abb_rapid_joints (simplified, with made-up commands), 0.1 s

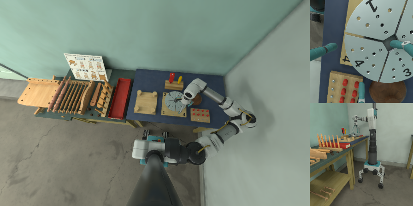R joints 87 60 -82 120 -91 95 -103, 398 -207 957, -2 -1 -100, 95 -30 -1, 125, tips 0 -65 199, 66 38 199, -56 33 200. Torso joints 353. Base. Camera 63 -3 1852, 36 4 -93, 11 -99 -1
MoveAbsJ [86.7,60.4,-82.2,120.0,-90.6,95.3,-103.1], v10, fine, tool0;
g_MoveTo 124.8;
Set_thumb [0.0,-65.4,199.4];
Set_index [66.0,38.1,199.5];
Set_middle [-55.7,33.0,199.7];
Set_torso [353.2];
Set_base [0.0,0.0,0.0];

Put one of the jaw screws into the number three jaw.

MoveAbsJ [87.7,60.2,-81.3,119.8,-89.3,96.7,-103.0], v100, fine, tool0;
g_MoveTo 123.1;
Set_thumb [0.0,-65.8,199.4];
Set_index [62.0,36.1,199.5];
Set_middle [-56.2,33.2,199.7];
Set_base [0.1,-0.1,0.0];
